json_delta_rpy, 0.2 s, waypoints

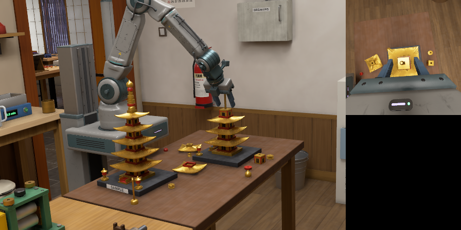R 450 240 233, 2 51 -86, 100 -3 0, 58. Base. Camera 1373 -1442 631, -56 80 -22, 82 57 -6

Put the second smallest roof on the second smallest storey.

{"arm": {"position": {"x": 0.1, "y": 0.1, "z": 41.9}, "rotation": {"roll": 0.0, "pitch": 0.1, "yaw": 0.0}}, "base": {"forward": 0.1, "left": 0.0, "turn_left": 0.0}}
